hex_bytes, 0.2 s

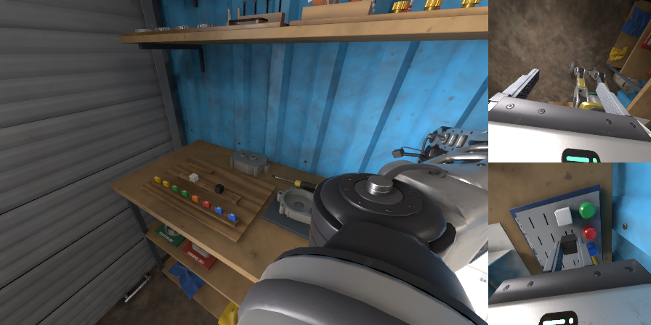R 549 411 442, 0 100 0, 54 0 84, 26. L -413 154 -186, 0 100 0, 53 0 85, 110. Base. Head -58 32. Camera 508, 0 53 85, 100 0 0

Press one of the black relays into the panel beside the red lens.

7FB7F382B800800800FFF800800800800800800000800800800800800
